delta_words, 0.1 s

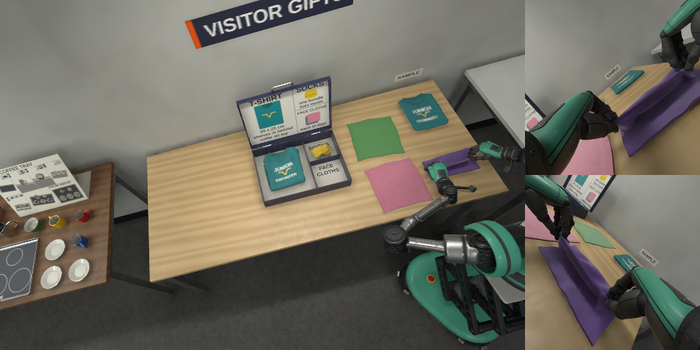R 822 1428 773, -28 94 18, -65 -33 69, 0, tips 15 39 125, 20 55 127, 4 53 126, -13 47 122, -27 49 109. L 629 1417 714, 1 87 49, 0 49 -87, 0, tips 12 -43 125, 22 -54 127, 5 -53 127, -13 -47 122, -28 -49 109. Base. Camera 2270, -14 87 47, 99 16 0

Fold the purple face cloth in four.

R right 2 down 7 near 3 tipaway 1 ccw 2 close 1t504534484i500478490m500490494r500500500l500501500 L left 1 down 8 near 6 tipaway 2t507465483i497523490m500512494r500500500l500499500 B500500500
